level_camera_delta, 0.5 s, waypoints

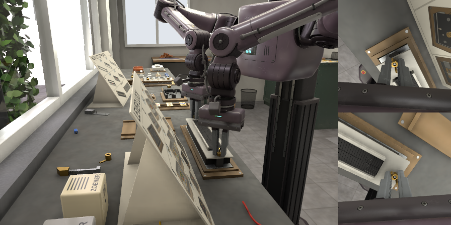R 99 310 961, 0 100 -1, -66 0 75, 11. L 135 310 643, 0 100 0, -89 0 46, 11. Base. Camera 1191, 0 30 96, 100 1 0

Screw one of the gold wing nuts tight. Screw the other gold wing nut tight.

R502501502501635499495 L500501501500634500495 B500500500
